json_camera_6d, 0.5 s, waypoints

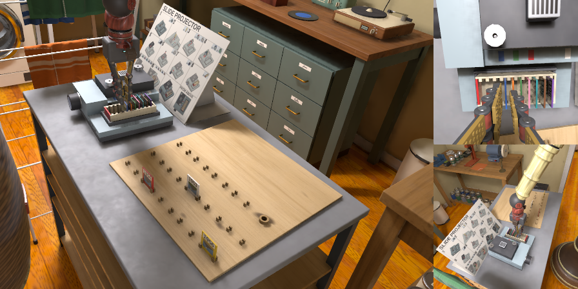R -279 -147 1121, -10 80 59, 84 -25 48, 12. Base. Camera 671, 10 -81 -58
{"arm": {"position": [-0.279, -0.147, 1.121], "rotation": [-0.536, -0.541, 0.648, 0.838, -0.249, 0.485], "gripper": 0.012}, "base": [0.000, 0.000, 0.000]}

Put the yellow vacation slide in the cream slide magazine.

{"arm": {"position": [-0.233, -0.107, 1.052], "rotation": [-0.547, -0.540, 0.639, 0.831, -0.258, 0.494], "gripper": 0.012}, "base": [0.000, 0.000, 0.000]}
